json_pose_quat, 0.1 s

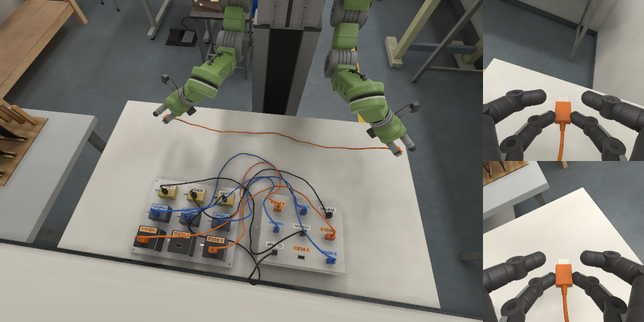R 379 -395 946, -10 -69 -71, -92 34 -20, 36, tips 18 -26 131, 18 26 131, -18 16 147, -18 -16 146. L 421 382 952, 2 71 -70, 95 19 23, 36, tips 18 26 130, 18 -26 131, -18 -16 147, -18 16 147. Base. Camera 864 -43 1580, -46 -9 -89, -14 99 -3
{"right": {"position": [0.379, -0.395, 0.946], "rotation": [0.245, 0.498, -0.781, 0.287], "gripper": 0.036, "thumb": [0.018, -0.026, 0.131], "index": [0.018, 0.026, 0.131], "middle": [-0.018, 0.016, 0.147], "ring": [-0.018, -0.016, 0.146]}, "left": {"position": [0.421, 0.382, 0.952], "rotation": [0.220, -0.550, -0.741, -0.318], "gripper": 0.036, "thumb": [0.018, 0.026, 0.130], "index": [0.018, -0.026, 0.131], "middle": [-0.018, -0.016, 0.147], "ring": [-0.018, 0.016, 0.147]}, "base": [0.000, 0.000, 0.000]}

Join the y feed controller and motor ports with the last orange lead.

{"right": {"position": [0.418, -0.387, 0.966], "rotation": [0.199, 0.460, -0.824, 0.264], "middle": [-0.018, -0.008, 0.135], "ring": [-0.018, 0.008, 0.135]}, "left": {"position": [0.457, 0.362, 0.974], "rotation": [0.174, -0.510, -0.790, -0.292], "thumb": [0.018, 0.026, 0.131], "middle": [-0.018, 0.008, 0.136], "ring": [-0.018, -0.009, 0.135]}}
